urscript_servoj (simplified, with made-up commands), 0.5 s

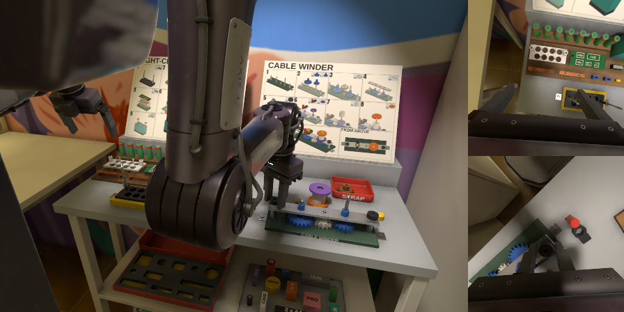R joints -17 -3 10 108 3 -90 26, 355 -284 62, 0 0 -100, 63 77 0, 32. L joints -20 1 -2 127 0 -87 1, 409 218 184, 34 0 -94, 0 -100 0, 110. Torso joints 881. Base. Camera -238 -291 457, 89 16 -43, 19 -98 1
right: servoj([-0.3001, -0.0542, 0.1806, 1.8798, 0.0494, -1.5731, 0.4473])
right: rq_move(181)
left: servoj([-0.3507, 0.0184, -0.0265, 2.2228, 0.0066, -1.5207, 0.0261])
left: rq_move(0)
set_torso([0.881])
set_base([0.000, 0.000, 0.0000])

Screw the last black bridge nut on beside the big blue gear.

right: servoj([-0.2685, -0.0914, 0.3151, 1.8630, -0.4836, -1.5773, -0.3419])
